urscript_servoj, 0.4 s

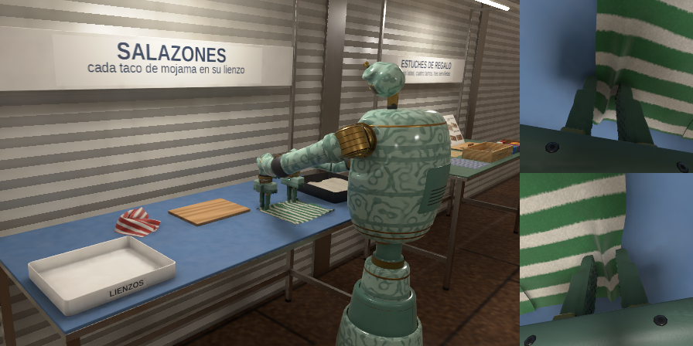R joints 55 -15 -17 40 147 113 74, 568 -48 13, 1 0 -100, 100 1 1, 20. L joints 68 12 -72 50 93 -98 -22, 574 130 13, 1 0 -100, -100 -2 -1, 20. Torso joints 403. Base. Camera -795 1474 643, 70 -67 -24, -69 -73 2
servoj([0.9655, -0.2560, -0.2886, 0.7048, 2.5670, 1.9670, 1.2930]) # right
rq_move(208) # right
servoj([1.1861, 0.2051, -1.2637, 0.8813, 1.6156, -1.7162, -0.3853]) # left
rq_move(208) # left
set_torso([0.403])
set_base([0.000, 0.000, 0.0000])

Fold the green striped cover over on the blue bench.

servoj([0.9384, -0.2495, -0.3028, 0.7440, 2.5546, 1.9967, 1.2842]) # right
rq_move(230) # right
servoj([1.1736, 0.2220, -1.2731, 0.9256, 1.6069, -1.7182, -0.3555]) # left
rq_move(230) # left
set_base([0.000, 0.000, -0.0003])
